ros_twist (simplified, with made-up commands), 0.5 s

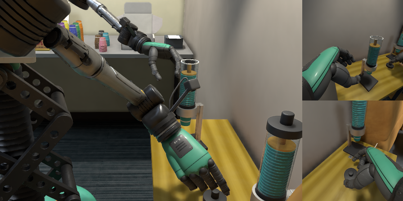R 392 -481 62, 58 -3 -81, -6 -100 0, 41, tips 15 9 124, 15 85 125, 7 44 74, -10 40 66, -21 39 60. L 437 -133 185, -8 -71 -70, -86 40 -31, 42, tips 15 -18 124, 21 -75 126, 4 -75 125, -12 -76 121, -27 -78 109. Camera 76 -888 456, 35 85 -39, 93 -37 1

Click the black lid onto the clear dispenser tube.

right_twist: {linear: {x: 0.000, y: -0.002, z: -0.005}, angular: {x: 0.00, y: 0.00, z: 0.00}}
right_gripper: {position: 0.040}
right_thumb: {thumb_x: 0.000, thumb_y: 0.000, thumb_z: 0.000}
right_index: {index_x: 0.000, index_y: 0.000, index_z: 0.000}
right_middle: {middle_x: 0.000, middle_y: 0.000, middle_z: 0.000}
right_ring: {ring_x: 0.000, ring_y: 0.000, ring_z: 0.000}
right_little: {little_x: 0.000, little_y: 0.000, little_z: 0.000}
left_twist: {linear: {x: 0.000, y: 0.000, z: 0.000}, angular: {x: 0.00, y: 0.00, z: 0.00}}
left_gripper: {position: 0.041}
left_thumb: {thumb_x: 0.000, thumb_y: 0.000, thumb_z: 0.000}
left_index: {index_x: 0.000, index_y: 0.000, index_z: 0.000}
left_middle: {middle_x: 0.000, middle_y: 0.000, middle_z: 0.000}
left_ring: {ring_x: 0.000, ring_y: 0.000, ring_z: 0.000}
left_little: {little_x: 0.000, little_y: 0.000, little_z: 0.000}
